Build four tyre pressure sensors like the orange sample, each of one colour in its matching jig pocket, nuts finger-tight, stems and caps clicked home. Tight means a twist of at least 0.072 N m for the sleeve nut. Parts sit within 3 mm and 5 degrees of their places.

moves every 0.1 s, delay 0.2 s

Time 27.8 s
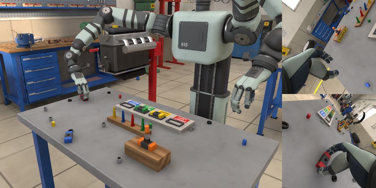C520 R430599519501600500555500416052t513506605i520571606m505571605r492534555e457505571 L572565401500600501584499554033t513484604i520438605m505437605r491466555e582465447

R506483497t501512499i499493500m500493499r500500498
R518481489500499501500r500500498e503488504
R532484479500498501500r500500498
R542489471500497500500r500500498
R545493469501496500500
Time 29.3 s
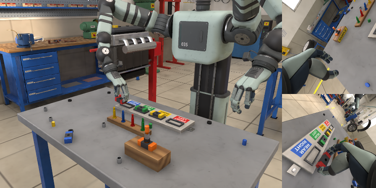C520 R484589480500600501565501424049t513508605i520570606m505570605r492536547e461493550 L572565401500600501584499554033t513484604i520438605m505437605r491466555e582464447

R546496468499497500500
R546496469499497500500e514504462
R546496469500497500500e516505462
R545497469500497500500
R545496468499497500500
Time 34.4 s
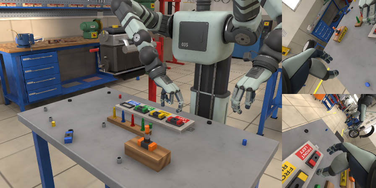C520 R527583444503600500567498426060t512503604i520575605m506575605r492534554e480494512 L572565401500600501584499554033t513484604i520438605m505437605r491466555e582465447

R473500495501519499500
R472502495500519499500
R472502495500520498500
R471502496501520498500
R471502496501519499500
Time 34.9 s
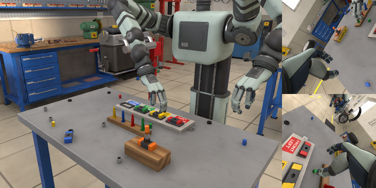C520 R514582441506600500539498408060t512503604i520575605m506575605r492534555e476494517 L572565401500600501584499554033t513484604i520438605m505437605r491466555e582465447

R472503495500519499500
R472503495500519499500
R471502495500519498500
R471502495500519498500
R471502495501520499500e498508499
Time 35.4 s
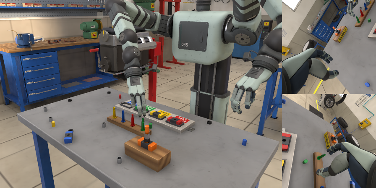C520 R498584437509600498501498400060t512503604i520575605m506575605r492534555e474496519 L572565401500600501584499554033t513484604i520438605m505437605r491466555e582465447

R472502495501520499500
R472502495500519499500
R472502495499519499500
R472502495498519499500
R472502496498520499500
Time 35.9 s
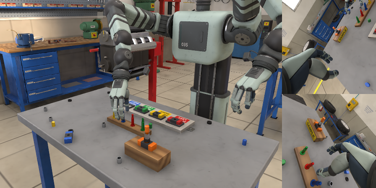C520 R484585434510599496470500405060t512503604i520575605m506575605r492534555e473499518 L572565401500600501584499554033t513484604i520438605m505437605r491466555e582464447

R472502496499520499500
R472501495499519499500
R472502495499519499500
R472502495499519499500
R472502495499520499500
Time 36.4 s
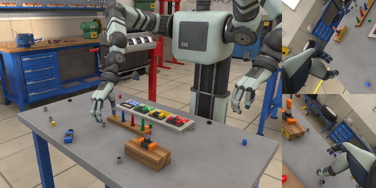C520 R469586431510599491439499421060t512503604i520575605m506575605r492534555e474502516 L572565401500600501584499554033t513484604i520438605m505437605r491466555e582464447

R472502496499520499500
R472502496499519499500
R472503496499519499500
R472503495498519499500
R473503496499519499500
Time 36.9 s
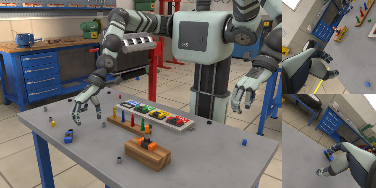C520 R455588427509599486415500447060t512503604i520575605m506575605r492534555e479508509 L572565401500600501584499554033t513484604i520438605m505437605r491466555e582464447

R479503498499515500500
R487504499499511500500
R488509504500510500500e527527484
R490507503500508500500e531532484
R493504499499505500500e524531491
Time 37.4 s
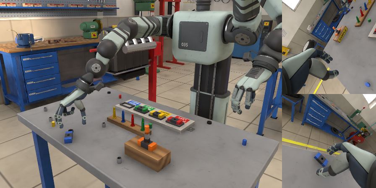C520 R442590425505598482404501473060t512503604i520575605m506575605r492534555e489519500 L572565401500600501584499554033t513484604i520438605m505437605r491466555e582464447

R497507498e513525497
R499509502
R499505504
hold
hold
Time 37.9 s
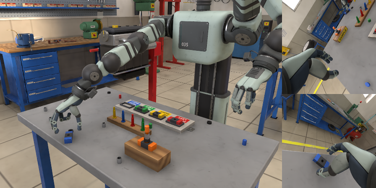C520 R439595423505598482402501481060t512503604i520575605m506575605r492534555e498531496 L573565401500600501584499554033t513484604i520438605m505437605r491466555e582464447

R501499504
hold
R501501504t500503500i500498500m500498500
R501505505500500501500t500506500i500494500m500494500
R501509506t500509500i500491500m500491500e498501501
R501509505t500511500i500489500m500489500e499503501
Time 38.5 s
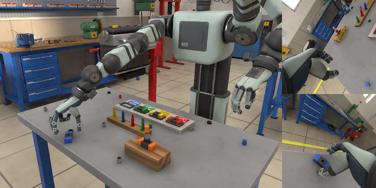C520 R439596423505598482402501481059t512503604i520575605m506575605r492534555e498532496 L572565401500600501584499554033t513484604i520438605m505437605r491466555e582464447

R501505504t500511500i500489500m500488500
R502503504t500511500i500489500m500488500
Rt500510500i500494500m500495500
Rt500505500i500494500m500495500
Rt500503500m500497500
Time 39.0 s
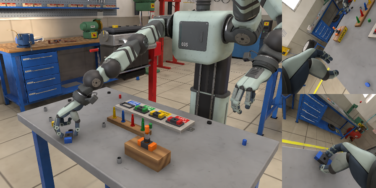C520 R439600424504598482402500481030t512517605i520560605m506560605r492534555e498533497 L572565401500600501584499554033t513484604i520438605m505437605r491466555e582464447

Ri499498500m500498500
Rt501506498i499498499m500498499r500500499
Rt501511497i499496498m499496498r500500497
Rt501511497i499495498
Rt501511497i499494498m500494498
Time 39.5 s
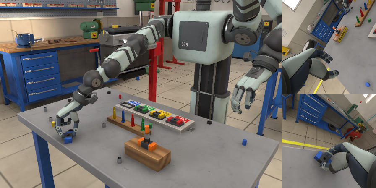C520 R439600424504598482402500481020t513523604i520556605m506556605r492534554e498533497 L572565401500600501584499554033t513484604i520438605m505437605r491466555e582464447

Rr500500498
Ri500494499r500500498
R501496504r500500498
R502489505e493479499
R503483508t500510498r500500498e486462500
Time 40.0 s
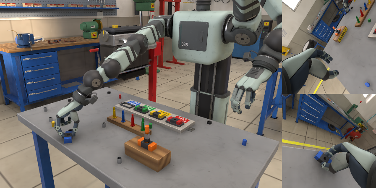C520 R439600424504598482402500481019t513523604i520555605m506555605r492534551e498532497 L572565401500600501584499554033t513484604i520438605m505437605r491466555e582464447

R507482513500497501500
R512485518500495500500
R514487520500494500500r500501498
R517489524500494500500
R522489531501492500500
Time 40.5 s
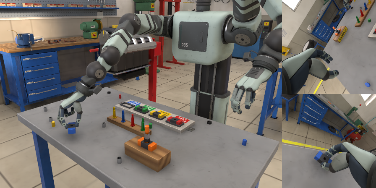C520 R442592430504598481403499475019t512523604i520555605m506555605r492534549e488509501 L572565401500600501584499554033t513484604i520438605m505437605r491466555e582465448

R527488538501489499500
R531488543500488499500t501511497r500501499
R532488546500488499500
R532488546501487500500
R531488545501487500500
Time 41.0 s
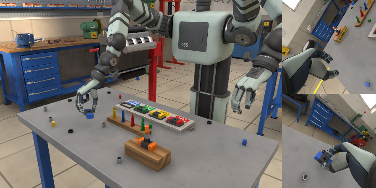C520 R456586449507598482409499459019t512523604i520555605m506555605r492535547e481488516 L572565401500600501584499554033t513484604i520438605m505437605r491466555e582465448

R531488545501487499500
R531488544501488499500
R531488544501488500500e493482534
R531490545501487500500e492486535
R531497544500485499500
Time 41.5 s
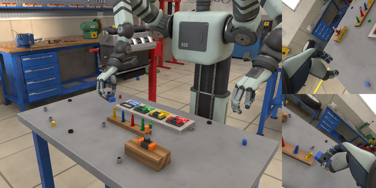C520 R472579471511598485420499439019t512523604i520555605m506555605r492536547e478474533 L572565401500600501584499554033t513484604i520438605m505437605r491466555e582465447

R529508540500486499500
R522525530500491500500
R514536520
R507533509
R502522503
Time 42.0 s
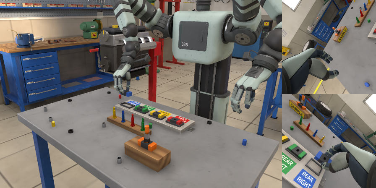C520 R485586489513598487433499426019t512523604i520555605m506555605r492536547e470479542 L572565401500600501584499554033t513484604i520438605m505437605r491466555e582465447

R501510501500500499500
hold
R501499501500500500500
Rt502511497m499495498r500501500
hold
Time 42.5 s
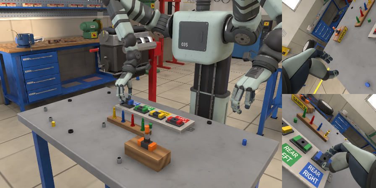C520 R485592490514598487433500426019t512523604i520555605m506555605r492536547e467485540 L572565401500600501584499554033t513484604i520438605m505437605r491466555e582465447

hold
hold
R501499501
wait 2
R500502499499500499500
R498504499498501498500
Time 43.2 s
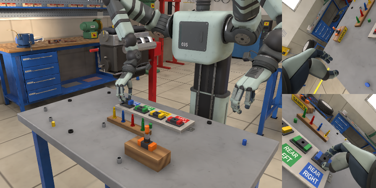C520 R485592489514598488433500426019t513523604i520555605m505555605r492536547e468485539 L572565401500600501584499554033t513484604i520438605m505437605r491466555e582465447

R498504500
R499503501
R501503501
R501503501
R501503501
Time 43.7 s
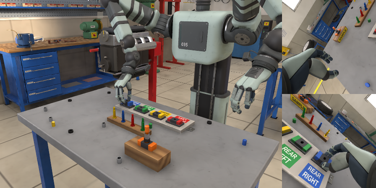C520 R484594489516598486432500427019t513523604i520555605m505555605r492537547e466487541 L572565401500600501584499554033t513484604i520438605m505437605r491466555e582465447

R500503501
R500502501
R501502500
hold
R501501501
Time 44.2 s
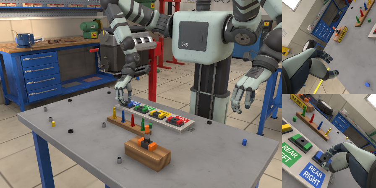C520 R485595489516598486432500427019t513523604i520555605m505555605r492537547e465489540 L572565401500600501584499554033t513484604i520438605m505437605r491466555e582465447

hold
hold
Rt500506499i500498500m500498500
R501500501t499500500i500499500m500499500
Rt500499500i500501500m500501500
hold
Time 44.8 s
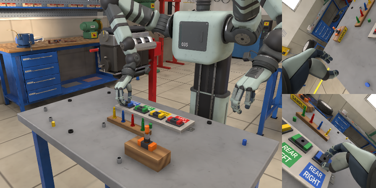C520 R485595489515598486432500427020t512522605i520555606m505555604r492537547e465489540 L572565401500600501584499554033t513484604i520438605m505437605r491466555e582465447

Rt501500500i500502500m500502500
Rt500499500i500502500m500502500
Rt500497500i500504500m500505501
R500498501i500503500m500505501
R500493500m500505501
R501487497500499500500i500501500r500499502
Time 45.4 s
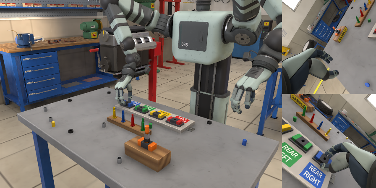C520 R485596489515598486432500427025t512520605i520558605m505556604r492537547e465489540 L572565401500600501584499554033t513484604i520438605m505437605r491466555e582465447

R503482487500495502500i500501500m500501500r500498505
R505480476501490503500m500499500r500497505
R507483467502486504500m500499500r500498505
R508487461502484505500r500499504
R508489459502483505500t500501500r500500503e511497481
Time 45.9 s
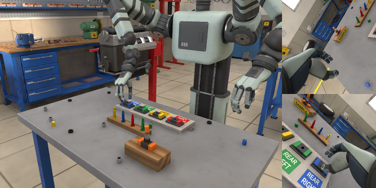C520 R485589484514598487437499422030t512518605i520560605m505561605r492534551e469483539 L572565401500600501584499554033t513484604i520438605m505437605r491466555e582465447

R508489459502483505500r500500502
R508489460502483504500
R508489459502482504500r500500501
R508489460502482505500
R508489460502483505500
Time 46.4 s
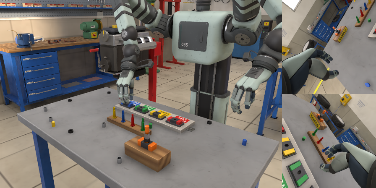C520 R490583460508600496467499406029t512518605i520560605m505560605r492533555e477480526 L572565401500600501584499554033t513484604i520438605m505437605r491466555e582465447

R507493463502484505500
R507499468501486504500
R504507480500491502500
R501512492
R499509499
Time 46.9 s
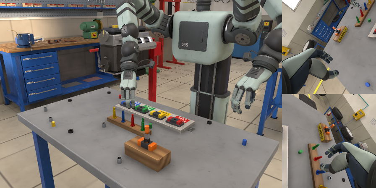C520 R493580442501600500493501400029t512518605i520560605m505560605r492533555e483482517 L572565401500600501584499554033t513484604i520438605m505437605r491466555e582465447

hold
hold
hold
hold
hold
